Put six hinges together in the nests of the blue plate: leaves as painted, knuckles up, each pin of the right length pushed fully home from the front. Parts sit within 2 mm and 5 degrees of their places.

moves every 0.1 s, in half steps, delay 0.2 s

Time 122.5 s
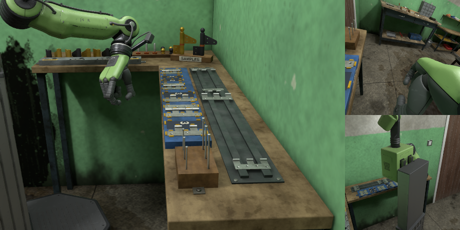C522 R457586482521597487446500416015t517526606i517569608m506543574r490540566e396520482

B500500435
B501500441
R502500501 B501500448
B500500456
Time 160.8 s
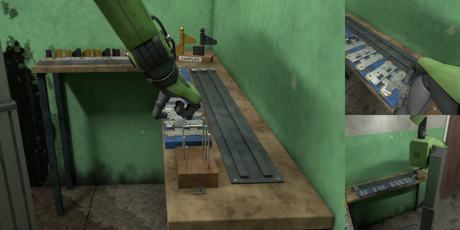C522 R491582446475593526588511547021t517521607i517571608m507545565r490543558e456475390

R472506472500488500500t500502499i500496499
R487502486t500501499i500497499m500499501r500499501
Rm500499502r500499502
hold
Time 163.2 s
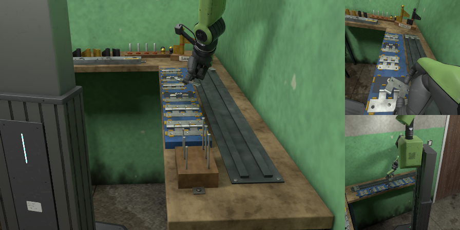C522 R507583536463593499524511596021t517521607i517571608m507544568r490542559e518473478

B519502572
B518501567
B517501562
B515501557
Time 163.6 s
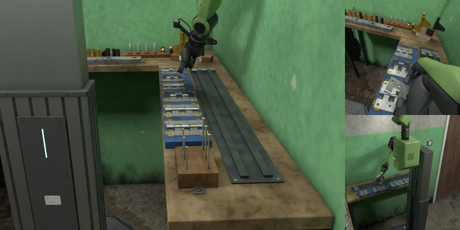C522 R499583567464593491502511599021t517521607i517571608m507544568r490542559e523473513

R501500498 B513501552
B511501544
B510501536
B508501528
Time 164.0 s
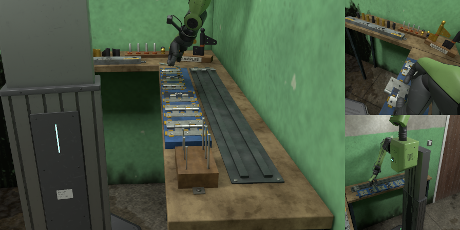C522 R490583587466593485486511598021t517521607i517571608m507544568r490542559e522473537

R499500497 B505501520
B502501512
R502500496
hold
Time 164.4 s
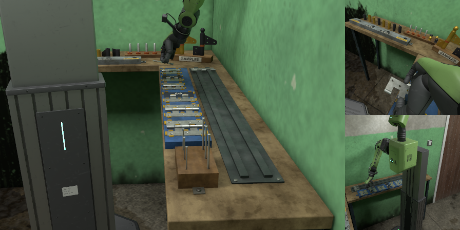C522 R485583594467593483480511597021t517521607i517571608m507544568r490542559e520473547

hold
hold
hold
R505506498501502498500 B500500500
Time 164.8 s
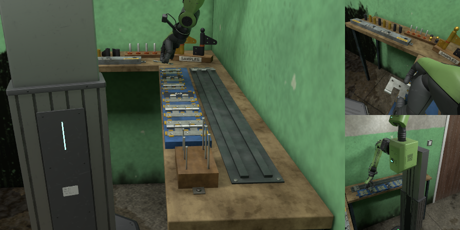C522 R485583594467593483480511597021t517521607i517571608m507544568r490542559e520473547

R513512496500506496500
R523520494502510492500
R529526492503512490500
R527530492502512488500
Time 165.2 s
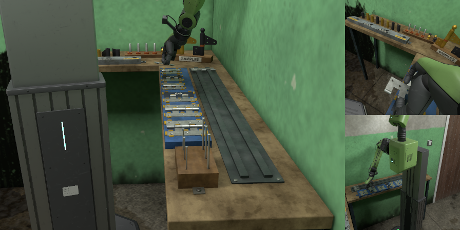C522 R488586594470594485484511598021t517521607i517571608m507544568r490542559e519475544

R523532490501510485500
R515528492501508485500
R509522496503504486500
R503516499502502488500
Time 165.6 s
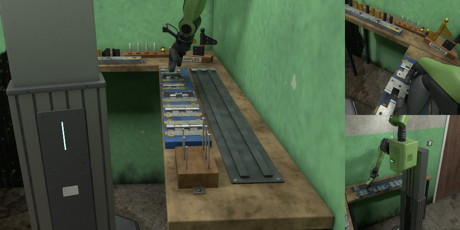C522 R494592592478597488493510599021t517521607i517571608m507544568r490542559e516481538

R501512498499502488500
R498510499500500491500
R497508501501500494500
hold
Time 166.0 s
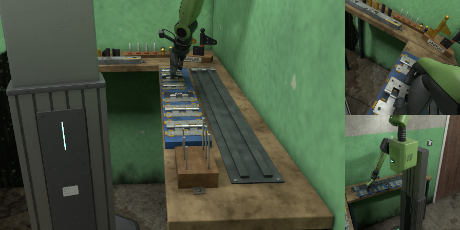C522 R494596591486598489495510599021t517521607i517571608m507544568r490542559e514484536

R500500500
hold
hold
hold
hold
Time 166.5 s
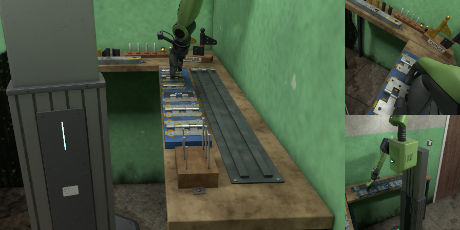C522 R494596591487599489495510599021t517521606i517571608m507544568r490542559e513485535

R503500499
hold
R500500500
hold
hold
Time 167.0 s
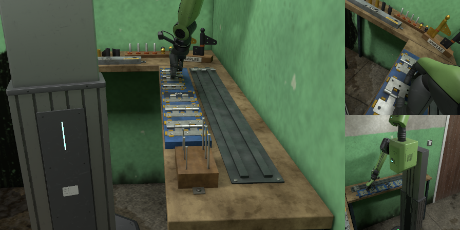C522 R495596591487599489495510599021t517521607i517571608m507544568r490542559e513485535

hold
R497500501
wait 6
Ri500498499
Rt501500500i500499500
Rt500498500i500502500
Rt499497500i499503500
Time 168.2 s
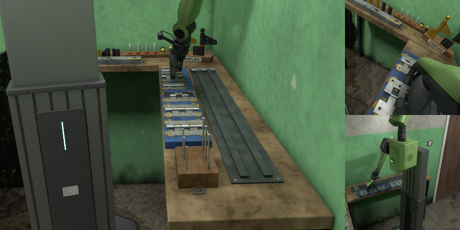C522 R495596591487599489495510599021t517521607i517571608m507544568r490542559e513485535

Rt498496500i499505500
Rt499497500i499505500m500500502r500499502
Rm500500504r500499504
Rm500500505r500499505
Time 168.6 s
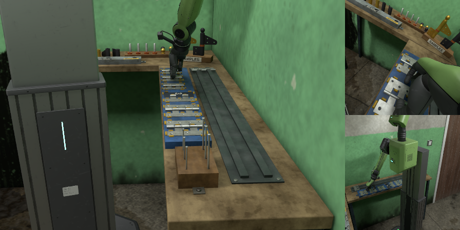C522 R495596591487599489495510599026t516518607i516575608m507544568r490542559e513485535

R501498498499500502500
R501494498500500504500m500500502r500500503
R500488500500500509500m500500501
R502482501499500515500
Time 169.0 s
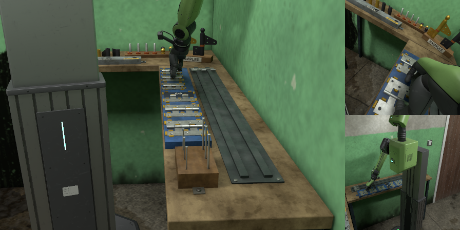C522 R495596591486598489495510599029t516517607i516577608m507544573r490540565e514484536

R504478500499498520500t500502500i500499499m500500501
R513478498499498520500t500503500i500496499m500500499r500500499
R533480493496496516500m500500501r500499500
R560482484494492508500i500499500
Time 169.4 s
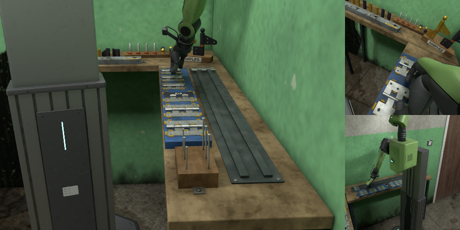C522 R495592591475596488493510599028t516518607i516577608m506544574r490541566e517479540

R573486477495488502500t500504499i500497499m500500498r500500498
R572494474499490497500t500499500i500499500m499500500r500501500
R558500476503492495500t500501500i500497500m500500499r500501499
R540498480503492495500t501500500i500499501m500500502r500500502
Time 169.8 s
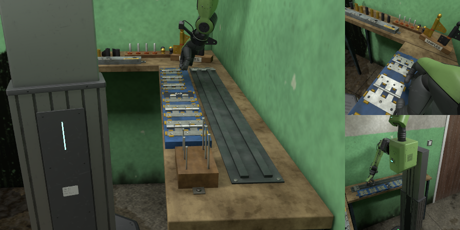C522 R508588587471594483486513598022t516521606i517573607m506544573r490540565e520474544

R524496488500494496500i500499500m500500501r500500501
hold
hold
hold
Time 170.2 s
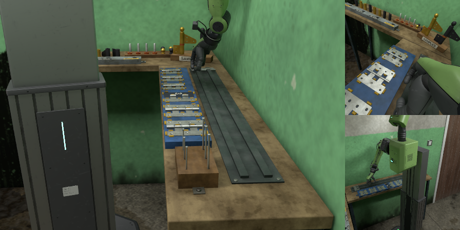C522 R516588584475595483482513598021t517521606i517571607m506544574r490540566e520474544

hold
B504500504
B516500517
B532501533
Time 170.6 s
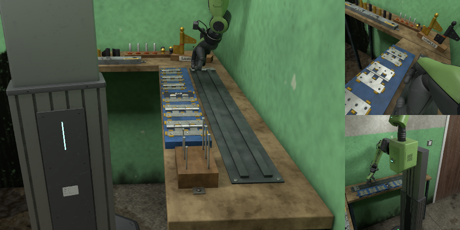C522 R516588584475595483482513597021t517521606i517571607m506544574r490541566e519474545

R495500513 B545502544
B549502548
B545502544
B535501534
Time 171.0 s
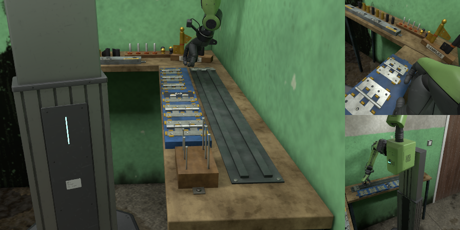C522 R505588610477595481471512595021t517521606i517571607m506544574r490541566e511474576

B519500517
R506500485
hold
hold
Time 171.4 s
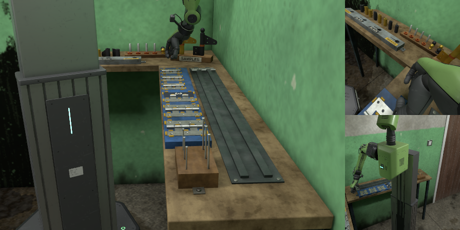C522 R492588631479595478464514592021t517521606i517571607m506544574r490541566e504474592

hold
hold
hold
hold
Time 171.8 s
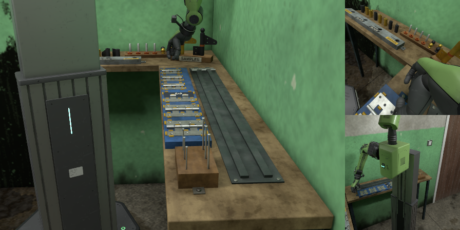C522 R493588629479595479464513592021t517521606i517571607m506544574r490541566e504474591

hold
hold
R502500501
R514500503498504499500
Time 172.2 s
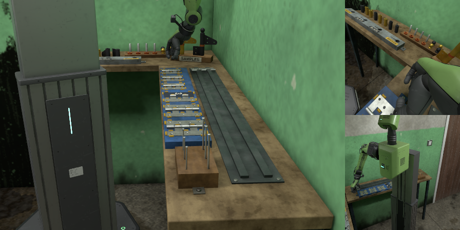C522 R493588629479595479464513592021t517521606i517571607m506544574r490541566e504474591

R532502503499510497500
R553502503499514497500
R564500502497518496500
R572498501498520495500
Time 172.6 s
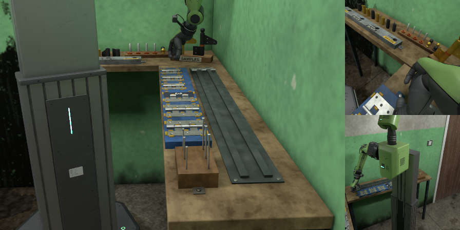C522 R498588630479595479468514594021t517521606i517571607m506544574r490541566e504475591

R570498500498522495500
R556496497499518497500
R540496496499512497500
R522498498
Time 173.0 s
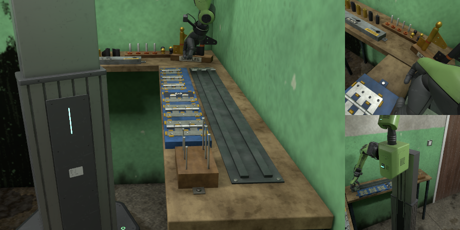C522 R513588630479596481483516597021t517521606i517571607m506544574r490541566e503477590

hold
hold
hold
hold
R509506505505502498500
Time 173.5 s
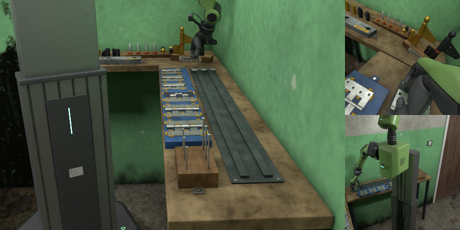C522 R517588629479596481487516598021t517521606i517571607m506544574r490541566e503477590

R519512507513504498500
R526524507521504495500
R525536504523504491500
R512538502516504490500
